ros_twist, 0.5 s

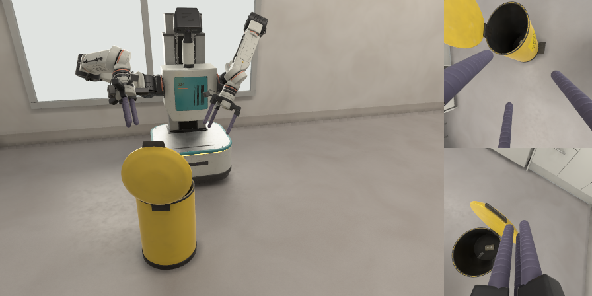R 818 -311 676, 70 11 -71, 70 -29 65, 15. L 581 26 541, 30 -48 -83, -95 -11 -28, 116. Camera 1788 -260 1027, -87 23 -43, 25 97 1

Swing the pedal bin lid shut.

right_twist: {linear: {x: 0.163, y: 0.083, z: -0.089}, angular: {x: -0.48, y: 0.11, z: 0.13}}
right_gripper: {position: 0.015}
left_twist: {linear: {x: 0.000, y: 0.001, z: 0.000}, angular: {x: 0.00, y: 0.00, z: 0.00}}
left_gripper: {position: 0.116}
